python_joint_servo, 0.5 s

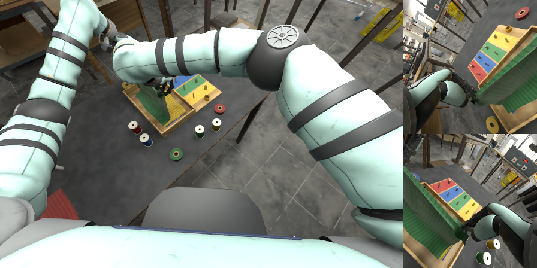R joints 109 1 -89 64 104 -102 162, 502 166 180, 0 24 -97, 77 -61 -15, 0, tips 12 39 102, 19 43 106, 2 44 104. L joints 59 43 -15 73 85 -103 6, 640 311 199, 0 24 -97, -77 62 16, 0, tips 11 -40 102, 19 -42 105, 2 -42 104. Torso joints 221. Base. Camera 142 6 583, 44 3 -90, 5 -100 -1
right.servo_j([1.894, 0.024, -1.546, 1.111, 1.817, -1.777, 2.821])
right.gripper.move(0.000)
right.move_thumb(0.012, 0.039, 0.102)
right.move_index(0.019, 0.043, 0.106)
right.move_middle(0.002, 0.044, 0.104)
left.servo_j([1.031, 0.757, -0.265, 1.271, 1.484, -1.790, 0.105])
left.gripper.move(0.000)
left.move_thumb(0.011, -0.040, 0.102)
left.move_index(0.019, -0.042, 0.105)
left.move_middle(0.002, -0.042, 0.104)
torso.move(0.221)
base.move(0.000, 0.000, 0.000)

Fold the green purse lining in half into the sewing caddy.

right.servo_j([1.776, 0.068, -1.573, 1.071, 1.677, -1.678, 2.714])
right.move_thumb(0.017, 0.066, 0.085)
right.move_index(0.015, 0.017, 0.091)
right.move_middle(0.004, 0.035, 0.099)
left.servo_j([1.096, 0.627, -0.321, 1.054, 1.324, -1.608, -0.025])
left.move_thumb(0.018, -0.066, 0.084)
left.move_index(0.014, -0.018, 0.091)
left.move_middle(0.004, -0.035, 0.099)
